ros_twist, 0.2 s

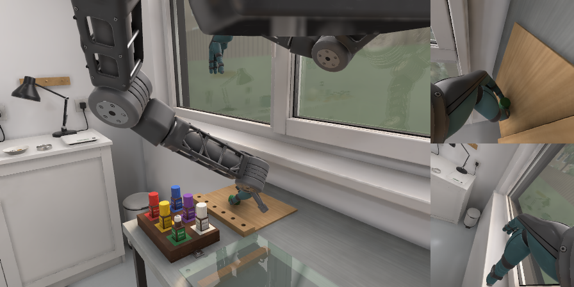R 672 -45 421, 0 0 -100, 100 1 0, 96, tips 15 -12 123, 21 106 124, 4 106 125, -13 107 122. L 434 -31 24, 59 39 -71, -56 83 0, 14, tips 15 -27 124, 15 -68 125, 7 -44 74, -10 -40 66. Camera -325 234 432, 93 -25 -27, -26 -96 -3

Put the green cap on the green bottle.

right_twist: {linear: {x: 0.000, y: 0.000, z: 0.000}, angular: {x: 0.00, y: 0.00, z: 0.00}}
right_gripper: {position: 0.096}
right_thumb: {thumb_x: 0.000, thumb_y: 0.000, thumb_z: 0.000}
right_index: {index_x: 0.000, index_y: 0.000, index_z: 0.000}
right_middle: {middle_x: 0.000, middle_y: 0.000, middle_z: 0.000}
right_ring: {ring_x: 0.000, ring_y: 0.000, ring_z: 0.000}
left_twist: {linear: {x: 0.000, y: 0.000, z: 0.000}, angular: {x: 0.00, y: 0.00, z: 0.00}}
left_gripper: {position: 0.009}
left_thumb: {thumb_x: 0.001, thumb_y: -0.015, thumb_z: 0.000}
left_index: {index_x: 0.001, index_y: 0.015, index_z: 0.000}
left_middle: {middle_x: 0.000, middle_y: 0.000, middle_z: 0.000}
left_ring: {ring_x: 0.000, ring_y: 0.000, ring_z: 0.000}
